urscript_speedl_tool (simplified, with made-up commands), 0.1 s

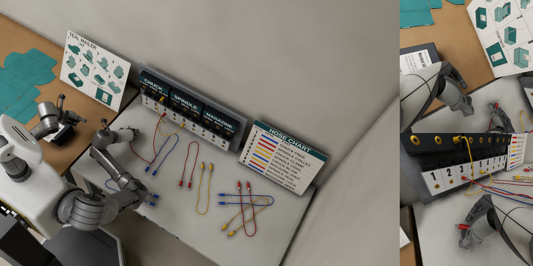R -247 1705 1094, -3 77 64, 100 0 5, 12, tips 16 31 122, 18 71 124, 7 47 80, -11 44 71. L -451 1584 1064, 84 54 5, 49 -71 -51, 11, tips 17 -31 122, 18 -70 123, 7 -47 80, -11 -43 71. Base. Camera 1715, 7 84 54, 100 -8 0

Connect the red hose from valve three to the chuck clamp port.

right: speedl(in_tool([-0.006, -0.001, 0.011, 0.00, 0.00, 0.00]), a=5)
right: rq_move(226)
right: set_thumb([0.000, 0.000, 0.000])
right: set_index([0.000, 0.000, 0.000])
right: set_middle([0.000, 0.000, 0.000])
right: set_ring([0.000, 0.000, 0.000])
left: speedl(in_tool([0.000, 0.000, 0.000, 0.00, 0.00, 0.00]), a=5)
left: rq_move(228)
left: set_thumb([0.000, 0.000, 0.000])
left: set_index([0.000, 0.000, 0.000])
left: set_middle([0.000, 0.000, 0.000])
left: set_ring([0.000, 0.000, 0.000])
set_base([0.000, 0.000, 0.00])
